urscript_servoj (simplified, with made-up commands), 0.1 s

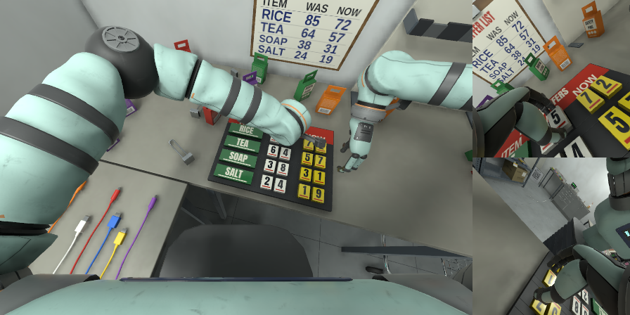R joints 79 79 -82 111 157 -108 -87, 352 -287 77, 0 1 -100, -97 26 0, 43, tips 13 12 105, 17 67 105, 4 67 106. L joints 104 12 -98 90 70 -71 126, 450 -162 40, -3 -13 -99, -97 26 0, 32, tips 13 -16 104, 18 -61 105, 3 -62 105. Torso joints 221. Base. Head 0 54. Camera 142 -2 503, 45 0 -89, 0 -100 0
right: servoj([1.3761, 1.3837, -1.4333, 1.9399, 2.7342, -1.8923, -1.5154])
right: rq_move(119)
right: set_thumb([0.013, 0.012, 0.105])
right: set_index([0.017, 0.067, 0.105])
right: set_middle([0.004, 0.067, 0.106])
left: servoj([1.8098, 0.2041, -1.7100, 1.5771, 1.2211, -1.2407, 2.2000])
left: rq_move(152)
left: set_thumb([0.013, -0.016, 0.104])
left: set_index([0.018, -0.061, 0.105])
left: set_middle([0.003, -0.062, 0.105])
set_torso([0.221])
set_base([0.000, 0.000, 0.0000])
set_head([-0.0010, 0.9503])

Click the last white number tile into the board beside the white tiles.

right: set_index([0.017, 0.068, 0.105])
right: set_middle([0.004, 0.068, 0.105])
left: servoj([1.8051, 0.2014, -1.7129, 1.5736, 1.2152, -1.2383, 2.2007])
left: rq_move(199)
left: set_thumb([0.015, -0.038, 0.098])
left: set_index([0.018, -0.047, 0.101])
left: set_middle([0.003, -0.054, 0.103])
